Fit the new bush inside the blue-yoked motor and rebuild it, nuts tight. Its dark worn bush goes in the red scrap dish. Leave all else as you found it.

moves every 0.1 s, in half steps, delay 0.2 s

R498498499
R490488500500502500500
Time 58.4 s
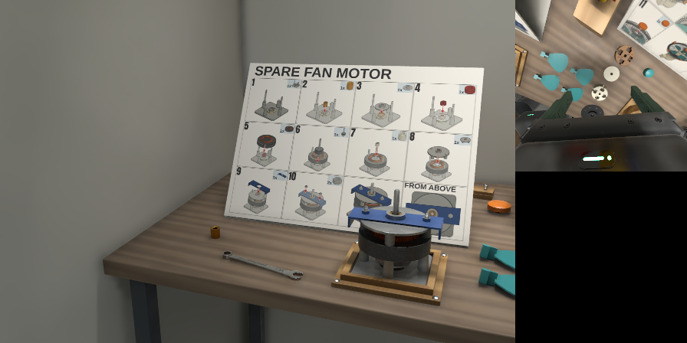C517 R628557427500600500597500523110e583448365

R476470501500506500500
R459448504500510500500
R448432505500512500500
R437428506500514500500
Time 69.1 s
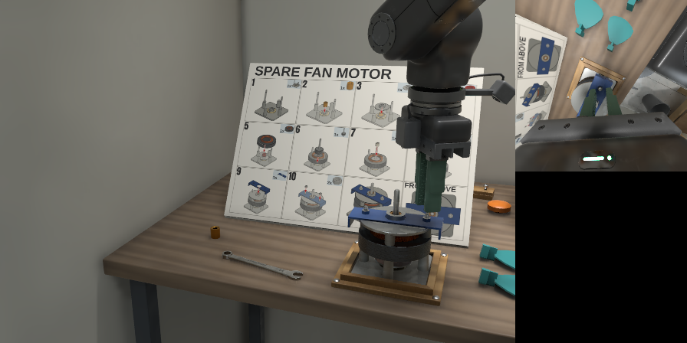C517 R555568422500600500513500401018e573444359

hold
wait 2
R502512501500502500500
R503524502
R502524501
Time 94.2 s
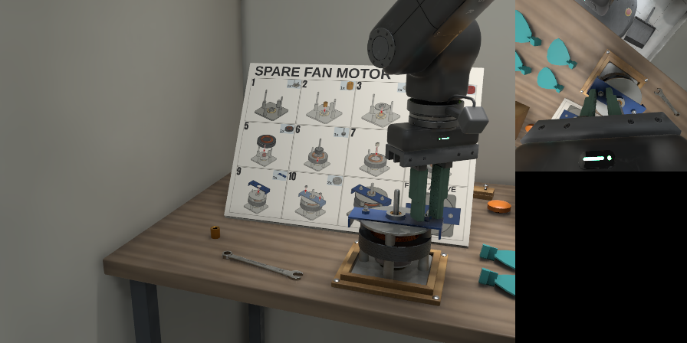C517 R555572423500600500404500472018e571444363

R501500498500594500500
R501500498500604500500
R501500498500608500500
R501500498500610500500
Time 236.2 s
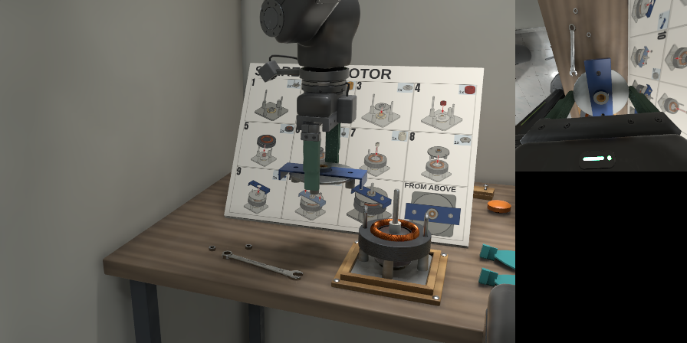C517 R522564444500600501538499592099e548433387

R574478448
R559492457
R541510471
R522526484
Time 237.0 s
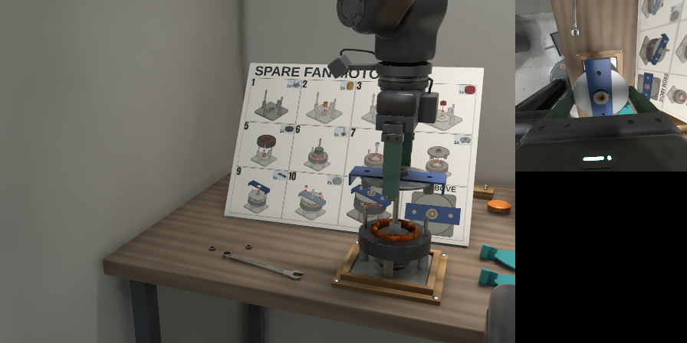C517 R546561427500600500538500592099e560426377

hold
hold
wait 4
R503498500
R504500498
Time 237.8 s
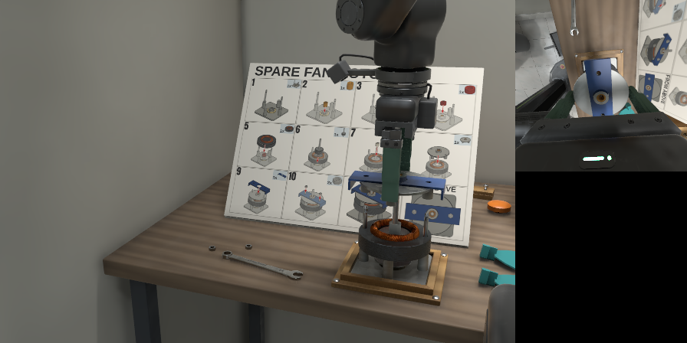C517 R546562427500600500538500592099e560427377

R504504498
R501506498
R501508498
R501508498
R503508500
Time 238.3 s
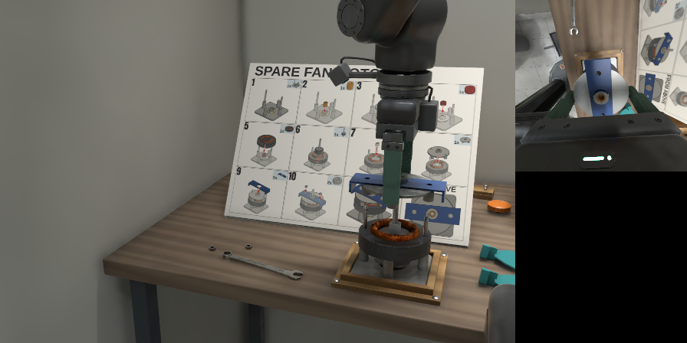C517 R546563427500600500538500592099e559427378

R503508500
R501508498
R501508498
R501508498
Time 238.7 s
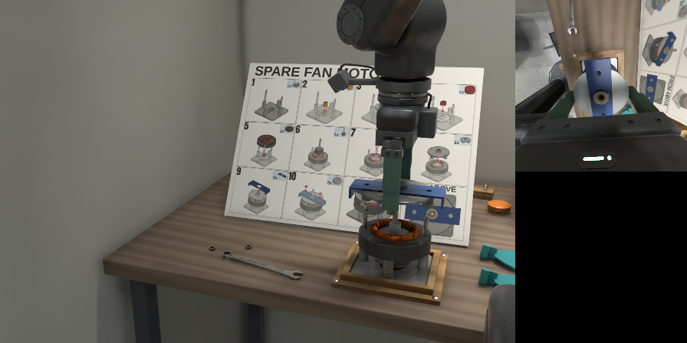C517 R546566427500600500538500592099e558428380

R501508498
R501508498
R502508497
R502508497
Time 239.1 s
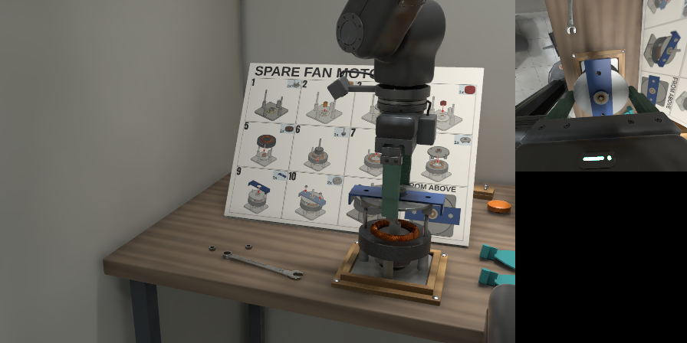C517 R546568427500600500538500592099e557429382

R501508498
R503508500
R503508500
R501508498
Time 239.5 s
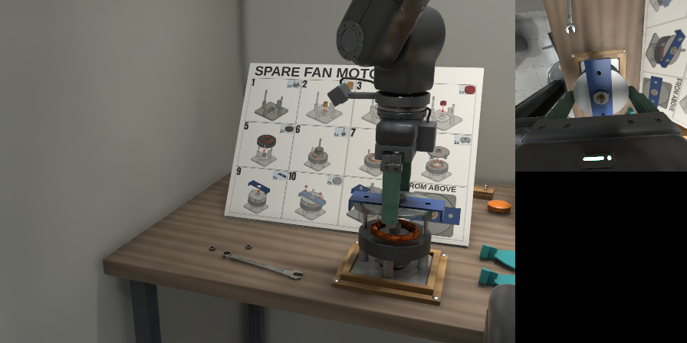C517 R546570427500600500538500592099e555430384

R501508498
R501508498
R501508498
R501508498
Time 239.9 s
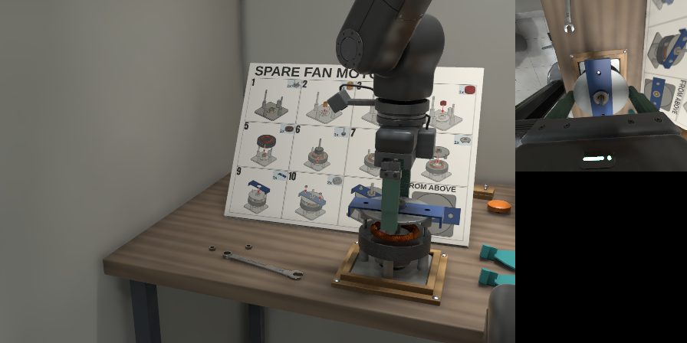C517 R546573427500600500538500592099e554431386

R503508500
R503508500
R501508498
R501506498
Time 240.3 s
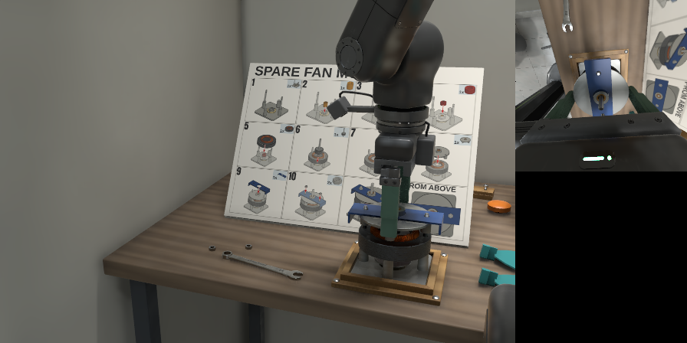C517 R546575427500600500538500592099e553432388

hold
R501498498500500500511
hold
hold
hold
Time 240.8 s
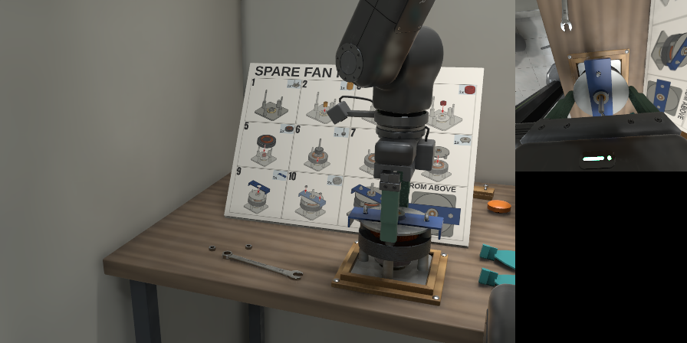C517 R546576427500600500538500592099e552433389

hold
hold
R503478500
R503454500
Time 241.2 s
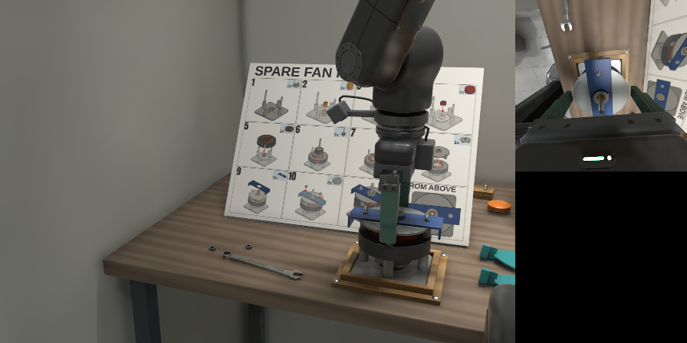C517 R546576427501600500538500592110e552433389

R502442497
R501440498
R500440500
R497444500500498500460
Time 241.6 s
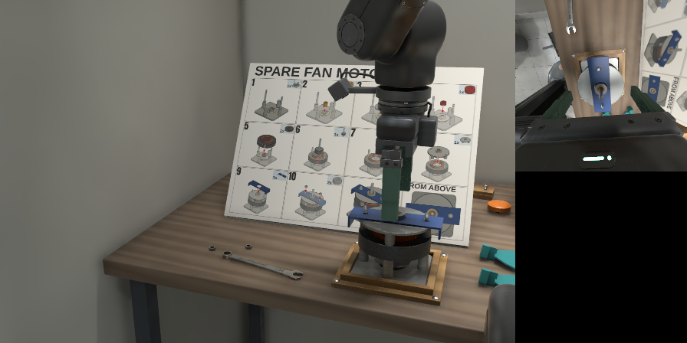C517 R546567427500600500538499592110e556429382

R482464506500490500460
R463490514500484500460
R441520527500480500460
R426540533500478500460
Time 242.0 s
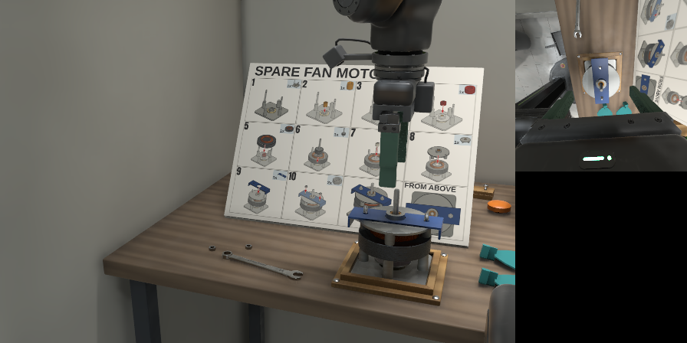C517 R544557428500600501535499594105e562425374

R419550535500478500460
R416552536500478500460
R418552537499476502460
R418550537500476503478
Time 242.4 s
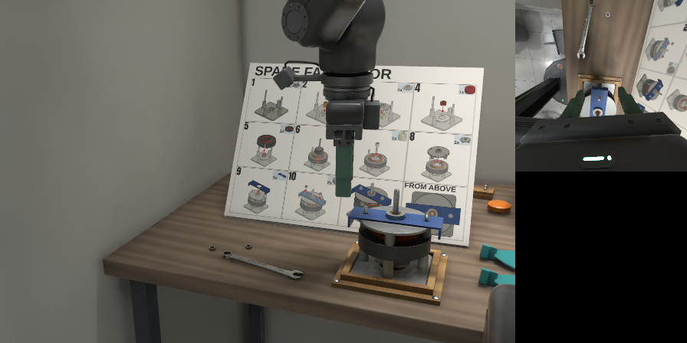C517 R527566435501600500518499598051e550431383

R419550535502478501500
R417552534502478501500
R420554534502476501500
R427554532502476501500
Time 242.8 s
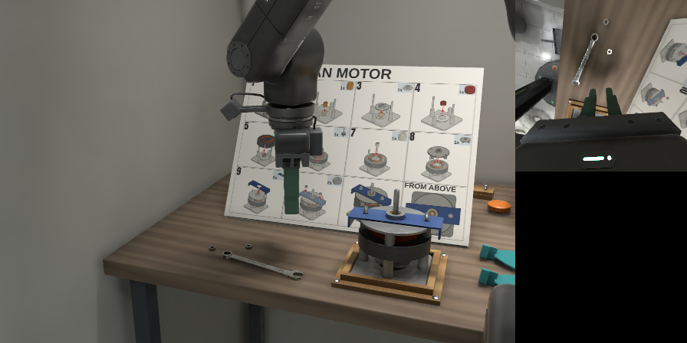C517 R508577443501600500500500600018e535442393

R449550523500482503500
R473542512499488502500
R491522505
R498506499502498501500
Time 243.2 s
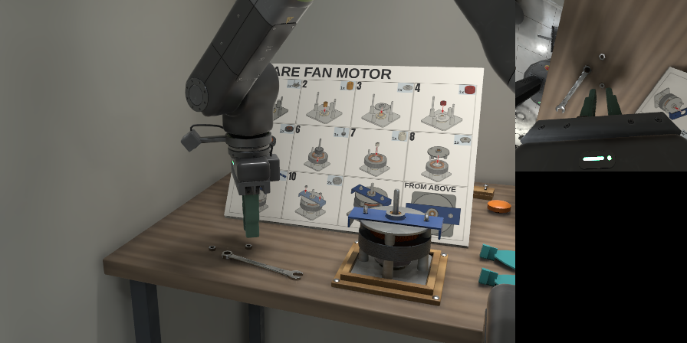C517 R495588449501600500486500599018e523455400

R501498498
hold
hold
hold
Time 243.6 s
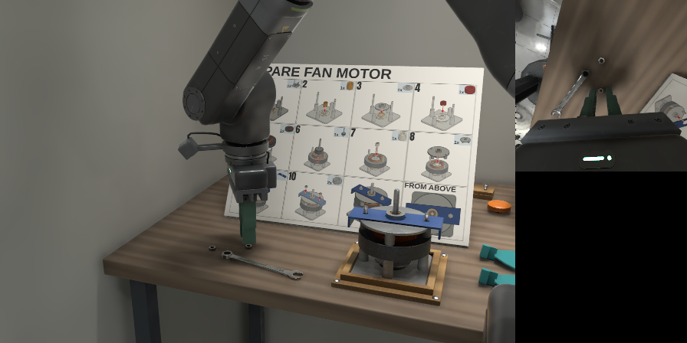C517 R493591449500600501483500599018e521457402

hold
R502508497
R504516498
R503516500
R501512498
R501506498
